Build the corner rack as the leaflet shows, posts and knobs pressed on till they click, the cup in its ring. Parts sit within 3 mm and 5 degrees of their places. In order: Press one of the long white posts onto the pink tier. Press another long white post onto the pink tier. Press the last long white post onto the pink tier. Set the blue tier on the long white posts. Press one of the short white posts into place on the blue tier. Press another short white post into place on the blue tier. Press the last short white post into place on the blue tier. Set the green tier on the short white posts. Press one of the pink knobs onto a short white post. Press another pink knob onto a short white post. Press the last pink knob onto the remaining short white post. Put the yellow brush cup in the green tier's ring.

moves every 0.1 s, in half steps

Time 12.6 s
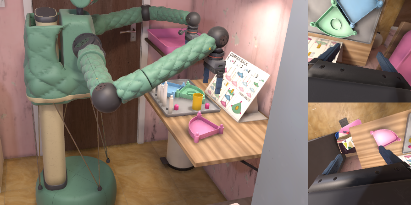C525 R564649611500600500473500596110e455647574 L563673808500600500473500596110e488632910

R496496502 L496498502
hold
R498494501
R498490501e510488502 Le508502492
R497486503e510484502 L498498501
R497484503e507482501
R496482502e508480503 Le508498492
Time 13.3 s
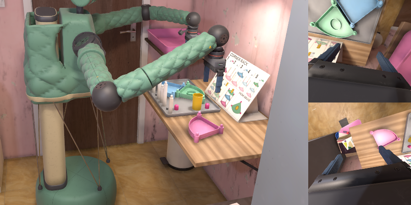C525 R564647611500600500473500596110e455646574 L563673808500600500473500596110e488631910

R496478502e510476502 Le508496492
R496476502e510474502 Le508494492
R496472502e510472502 Le508492492
R498468501e510468502 Le508492492
R496466502e510464502 Le508490492
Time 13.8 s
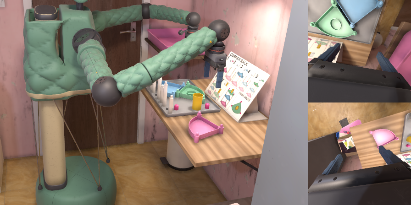C525 R564641611500600500473500596110e455640574 L563673808500600500473500596110e488628910

R497466503e510464502 Le508488494
R497462503e510462502 Le508488492
R498460501e510458502 Le508488492
R496460502e510458502 Le508488492
R496456502e510458502 Le508488492
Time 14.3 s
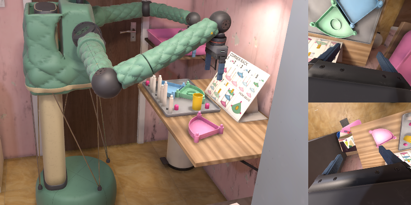C525 R564633611500600500473500596110e455631574 L563673808500600500473500596110e488624911

R496454502e512456504 Le508488492
R496454502e512456504 Le508488492
R497452503e512456504 Le508486492
R497454503e512456504 Le508484492
R496458502e510458502 Le507486491
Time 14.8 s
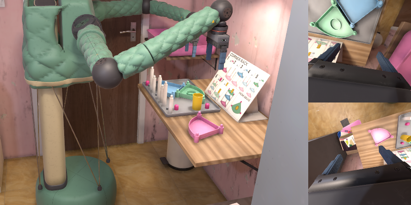C525 R564621611500600500473500596110e456621574 L563673808500600500473500596110e488619911

R496460502e510458502 Le507488491
R496458502e510456502 L496498502e507486491
R496454502e510454502 Le507484491
R496454502e510452502 Le507484491
R496452502e510450502 Le509484490
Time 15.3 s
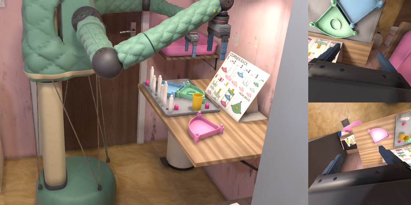C525 R564611611500600500473500596110e456611574 L562673808500600500473500596110e488614911

R497458503e510454502 Le508484488
R499458503e512456504 Le508484488
R498458501e510456502 Le508486488
R496452502e510452502 L498498501e508484488
R494456502e510452502 Le508484488
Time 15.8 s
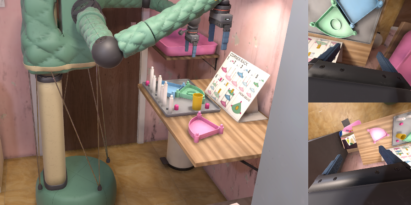C525 R564601611500600500473500596110e456601574 L563674808500600500473500596110e488609911

R496456502e510454502 Le508484488
R496456502e512456504 Le508486488
R497462503e512460504 Le508488488
R497464503e512464504 Le507490486
R496460502e512458502 Le507486486
